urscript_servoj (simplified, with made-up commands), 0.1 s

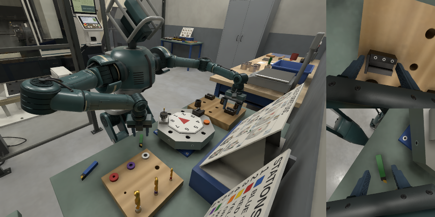R joints 110 63 -125 139 -85 66 118, 265 -194 856, -15 17 -97, 75 66 0, 52. L joints 82 48 -84 74 85 -89 -72, 550 336 868, 0 0 -100, -99 14 0, 77. Torso joints 335. Base. Camera 687 -593 1350, -51 69 -51, 79 61 4
right: servoj([1.9178, 1.1069, -2.1763, 2.4274, -1.4836, 1.1444, 2.0677])
right: rq_move(135)
left: servoj([1.4373, 0.8421, -1.4656, 1.2913, 1.4827, -1.5474, -1.2608])
left: rq_move(77)
set_torso([0.335])
set_base([0.000, 0.000, 0.0000])

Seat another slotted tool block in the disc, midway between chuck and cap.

left: servoj([1.4366, 0.8428, -1.4637, 1.2890, 1.4864, -1.5472, -1.2638])
